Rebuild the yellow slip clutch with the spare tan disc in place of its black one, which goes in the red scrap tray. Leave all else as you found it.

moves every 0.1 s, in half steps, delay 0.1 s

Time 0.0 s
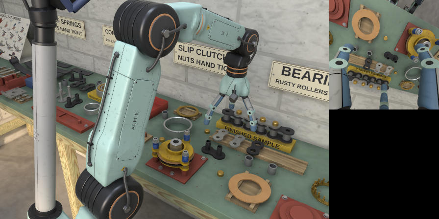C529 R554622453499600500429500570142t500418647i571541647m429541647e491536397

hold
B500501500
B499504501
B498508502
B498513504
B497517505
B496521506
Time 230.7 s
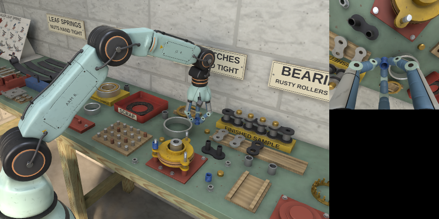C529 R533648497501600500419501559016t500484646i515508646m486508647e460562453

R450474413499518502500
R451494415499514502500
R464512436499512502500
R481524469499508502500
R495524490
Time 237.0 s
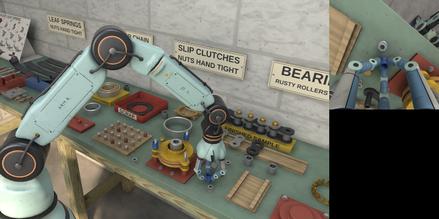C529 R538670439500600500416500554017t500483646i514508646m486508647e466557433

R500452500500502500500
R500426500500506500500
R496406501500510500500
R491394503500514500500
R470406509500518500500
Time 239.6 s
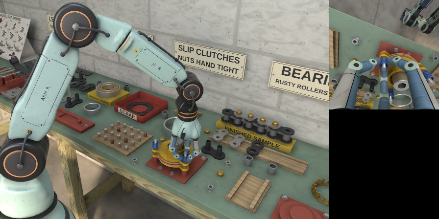C529 R518654445500600500431500572017t500483646i515508646m486508647e446543433

Rt500508496i493494496m508493495
Rt500507497i494495497m507495496
Rt500502499i498498499m502498499
R500500500t500499500i501501500m499501500
Rt500497500i503502500m497501500
R500496500t500496500i503502500m497502500
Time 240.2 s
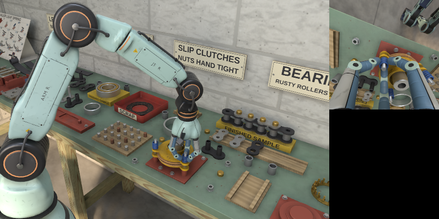C529 R518654445500600500431500572019t500482647i516509646m485509647e446543433

R500484500
R499466502t500499500m497502500
R495450503501504498500m498501500
R486444506500506500500
R457458518500508500500
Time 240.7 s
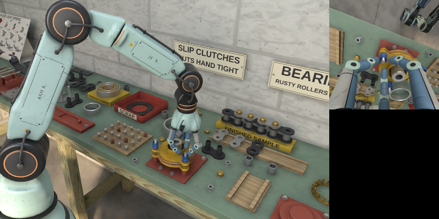C529 R517646445501600500432501573026t500479647i518510646m482511647e442541432

R427482531500510500500
R405496541500512500500i500501500
R395500546502512501500
R390504549501514503500
R392510548501514503500
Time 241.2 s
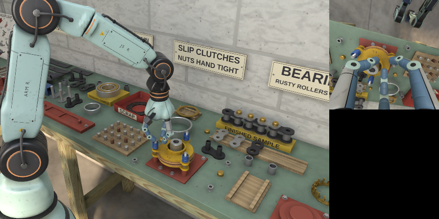C529 R494642455501600500440501580026t500479647i518511646m482511647e425535430

R404532543499516502500
R424558535501516503500
R453586523501516503500
R480596510502514501500
R495576503
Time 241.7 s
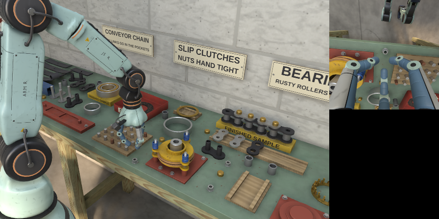C529 R474657464500600499453501588026t500479647i518511646m482511647e419534429

R498550499
R500522500500502500500
hold
hold
hold
R500516500
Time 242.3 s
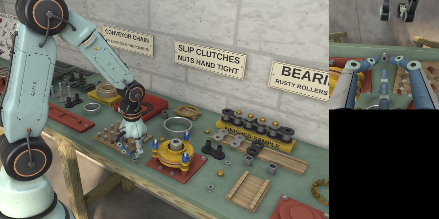C529 R474666464500600500455500589026t500479647i518511646m482511647e426536434

R500532500500498500500
R500534500
R500526500
R500514500
R500504500
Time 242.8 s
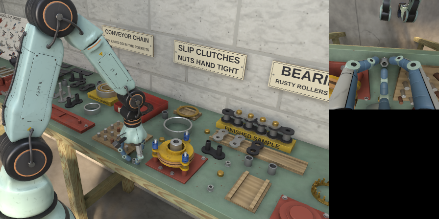C529 R474673464500600500454500589026t500479647i518511646m482511647e431539438

hold
hold
Rt500505500i496497500m504497500
hold
Rt500505500i496497500m505497500
Rt500505500i496498500m505497500
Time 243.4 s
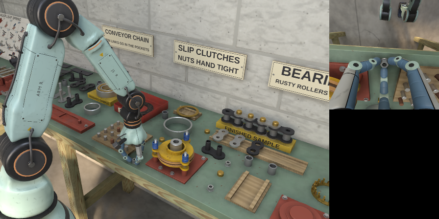C529 R474673464501600500454500589018t500483647i515509647m485509647e431539438

Rt500505500i496498500m505498500
Rt500500499i499500500m503499500
Rt500504497i494496496m507496496
Rt500510495i487493492m513493492
Rt500513494i483490490m516491490
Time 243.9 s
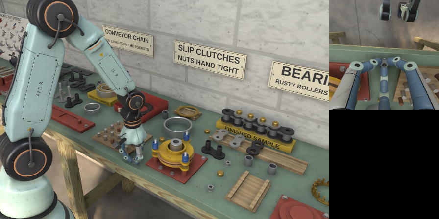C529 R474673464500600500454500589012t500486646i513507646m488507646e431539438

Ri484491491
R500490500
R500474500
R500462500
R500456500500498500500
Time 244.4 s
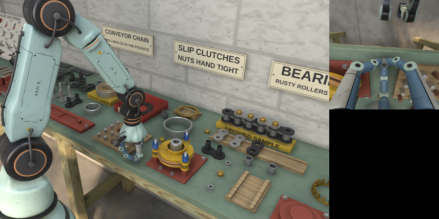C529 R474670464501600500454500589011t500486646i513507646m488507646e429538437

R500450500500484500500
R500442500500464500500
R503430499500442500500
R509414499499420502500
R530418499497406501500
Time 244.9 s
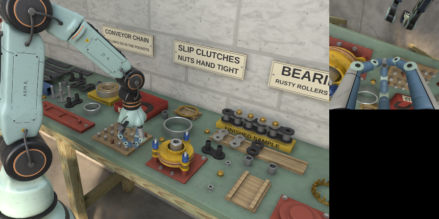C529 R475650464500600500421500562011t500486646i513507646m488507646e416533427

R562442497498400499500
R579474496498408499500
R577496495500422500500
R554510496500444500500
R524518497498468499500
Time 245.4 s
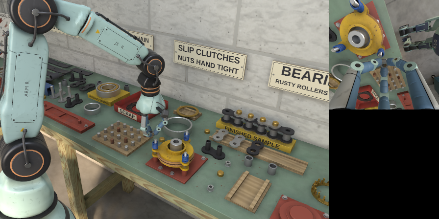C529 R492643463500600500401500490011t500486646i512507646m488507646e424535431

R506516500499484497500
R500510500501494498500
hold
R500500500
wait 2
R503502499
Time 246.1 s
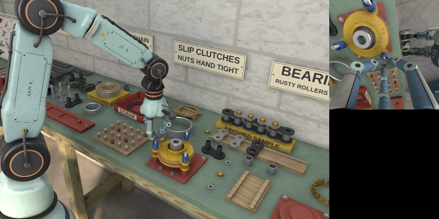C529 R493646463501600500402501483011t500486646i512507646m488507646e425536432

R503504499i485491491m515490490
R502508501
R500510500
R500510500
R500508500
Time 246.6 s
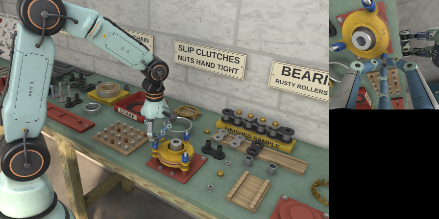C529 R493647463501600500402501483011t500486646i513507646m488506646e426536432

hold
hold
hold
hold
R501500498500522500500
R501500498500550500500
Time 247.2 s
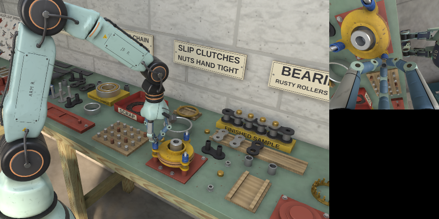C529 R493648463501600500402501483011t500486646i512507646m488506646e427536433

R499500497500580500500
R499500497500602500500
R499500497500612500500
R499500497502618501500
R499500497502616501500
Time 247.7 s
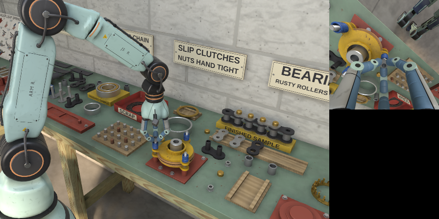C529 R493648463501600500417501556011t500486646i512507646m488506646e427536433

R497500497500616500500
R496500499499616502500
R496500499502616501500i487490492m517491490
R496500499502616501500
R496500499500614500500
